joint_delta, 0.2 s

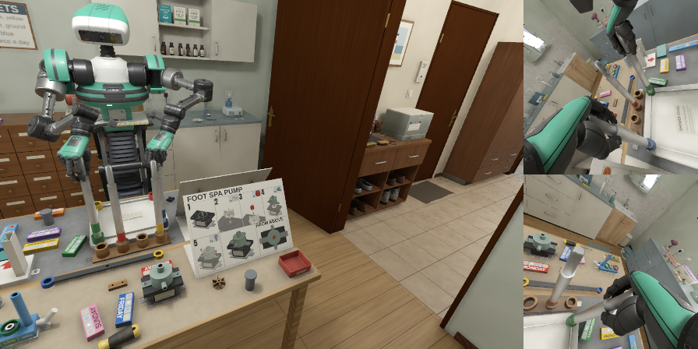R joints 42 14 -34 90 2 -98 57, 573 -144 313, 1 1 -100, 87 -50 0, 19, tips 14 28 124, 24 61 126, 7 63 125, -10 43 56, -22 42 51. L joints 81 40 -89 82 91 -48 -12, 568 100 314, 0 1 -100, -63 78 1, 19, tips 17 -29 124, 23 -64 125, 6 -64 126, -10 -43 56, -22 -42 51. Torso joints 417. Base. Camera 1572 -29 772, -77 46 -44, 48 87 8

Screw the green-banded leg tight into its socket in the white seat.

R536428499412403401652485t505528489i497484494m499486494r500500500l500500500 L468446565374648390160485t501471488i498514495m500514494r500500500l500500500 B500500500
